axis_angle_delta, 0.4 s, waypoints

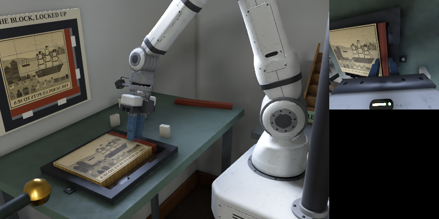R 421 202 40, -3 31 -95, 9 -95 -31, 25. Base. Camera -201 803 461, 60 -71 -37, -78 -63 -4

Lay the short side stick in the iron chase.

position: 0.0 0.5 0.0
base: 0.0 0.0 0.0
